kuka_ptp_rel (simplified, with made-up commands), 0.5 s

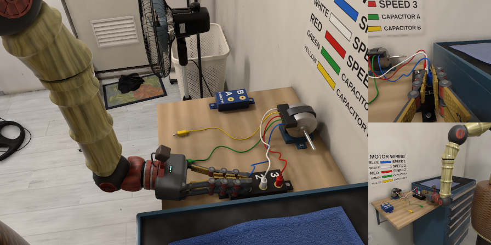R joints -35 31 71 77 -127 83 -2, 603 135 58, 95 -31 -11, -31 -95 1, 11. Torso joints 345. Camera 441 -215 618, 11 70 -70, 97 -24 -9

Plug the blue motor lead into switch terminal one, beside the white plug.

PTP_REL {A1 -0.11, A2 1.07, A3 -0.11, A4 -0.74, A5 0.14, A6 -0.38, A7 -0.23}
GRIP(0.0)
